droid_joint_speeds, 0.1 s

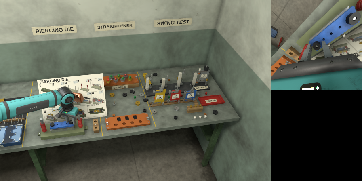R joints 60 18 85 0 77 -35, 452 -669 84, -1 0 -100, 41 91 -1, 34. Base. Camera -640 -883 1300, 73 -13 -67, -15 -99 3

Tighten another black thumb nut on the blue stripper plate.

[-0.01, 0.00, -0.01, -0.01, 0.01, -2.09, 0.69, 0.000, 0.000, 0.00]
